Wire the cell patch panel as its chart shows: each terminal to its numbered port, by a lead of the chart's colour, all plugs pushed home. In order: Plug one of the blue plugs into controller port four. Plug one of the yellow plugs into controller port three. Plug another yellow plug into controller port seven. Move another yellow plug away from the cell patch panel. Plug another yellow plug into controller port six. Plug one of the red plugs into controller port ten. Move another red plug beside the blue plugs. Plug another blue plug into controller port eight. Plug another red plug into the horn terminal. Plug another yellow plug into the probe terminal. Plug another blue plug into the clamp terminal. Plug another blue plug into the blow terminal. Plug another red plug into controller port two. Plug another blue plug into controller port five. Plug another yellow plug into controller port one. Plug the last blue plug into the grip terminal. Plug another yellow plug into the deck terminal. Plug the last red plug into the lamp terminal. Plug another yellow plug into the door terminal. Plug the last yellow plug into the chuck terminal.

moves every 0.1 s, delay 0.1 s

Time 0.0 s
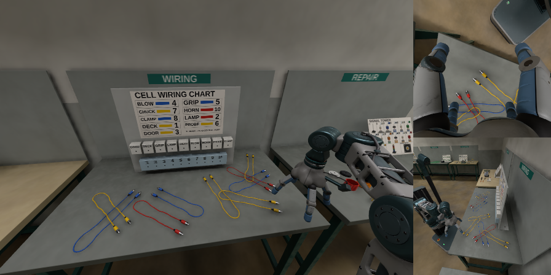C526 R592613348500600500404500528160t500407658i593500658m500593658r407500658e586557283 E516527

hold
R500498500e500498500
R500493500e500493500
R500486500e500486500
R500479500e497480500
R500474500e490475498
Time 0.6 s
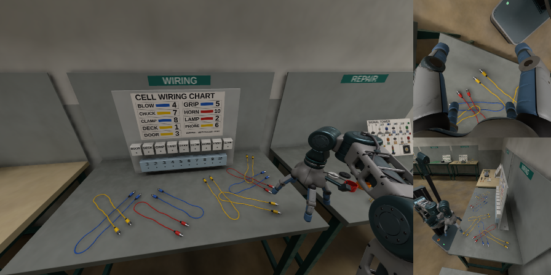C526 R592613348500600500404500528160t500407658i593500658m500593658r407500658e586558283 E516527

R500472500e488474498
R500473500e493475499
R500474500e497476500
R500476500e501477500
R500476500e501477500
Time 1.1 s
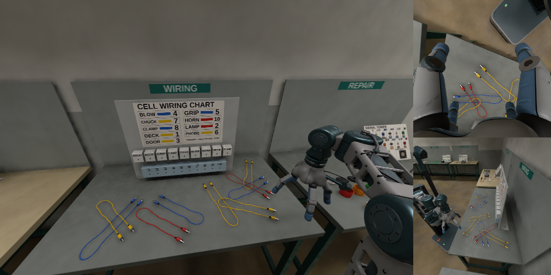C526 R592612348500600500404500528160t500407658i593500658m500593658r407500658e582557282 E516527

R501476500e501477500
R500475500e498477500
R499475500e499477500
R499477500e502478501
R500479500e507479502
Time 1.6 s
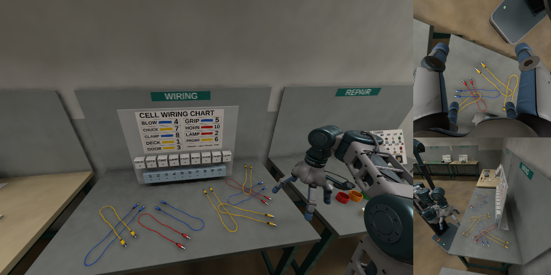C526 R592612348500600500404500528160t500407658i593500658m500593658r407500658e582557282 E516527

R501484500e515483503
R501490500e512490502
R501497500
hold
hold
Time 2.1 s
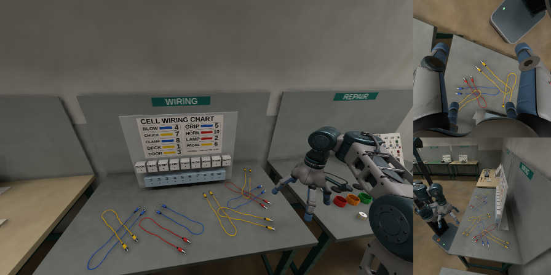C526 R592613348500600500404500528160t500407658i593500658m500593658r407500658e587557283 E516527

hold
hold
B501500503
B503500510
R500500500 B506500519
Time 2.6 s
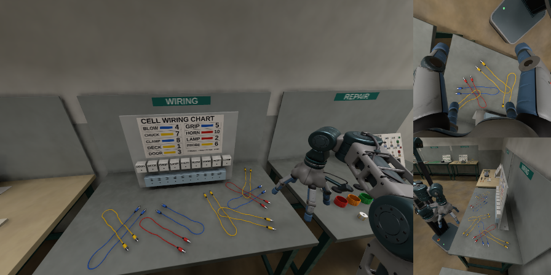C526 R592613348500600500404500528160t500407658i593500658m500593658r407500658e586557283 E516527

B508500527
R499500501 B511500534
B513500541
R499500501 B515501548
B517501554
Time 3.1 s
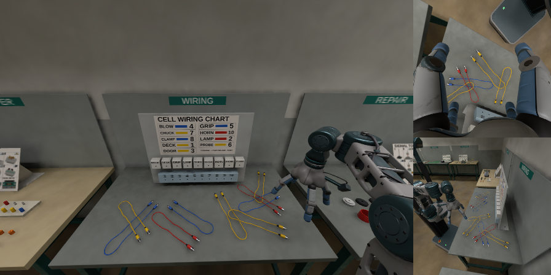C526 R592613348500600500404500528160t500407658i593500658m500593658r407500658e587557281 E516527

B519501559
B520501564
B522501569
R499500500 B524502573
B525502577
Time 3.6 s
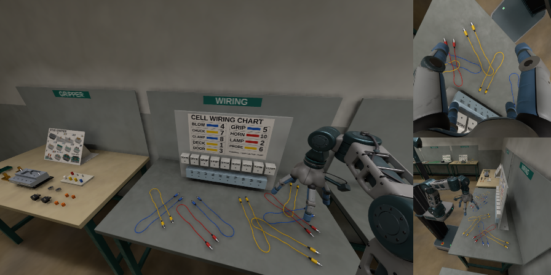C526 R592613348500600500404500528160t500407658i593500658m500593658r407500658e587557281 E516527

B525502579
B525502580
B526502582
B527502583
B527502582
